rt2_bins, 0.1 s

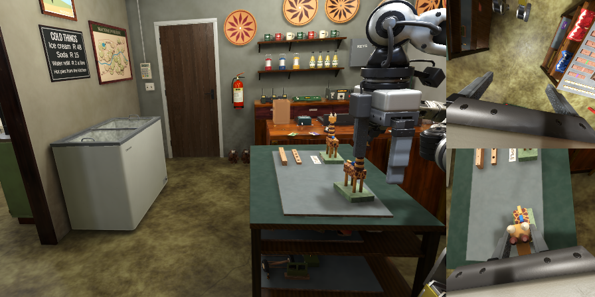R 139 -535 270, 7 -50 -87, -99 -13 0, 37. L 448 191 463, 0 0 -100, 0 100 0, 110. Base. Camera 676 634 635, 5 -95 -30, -100 -4 -5

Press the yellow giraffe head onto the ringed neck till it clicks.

0 128 128 129 127 128 128 195 128 128 128 128 128 128 0 128 128 128
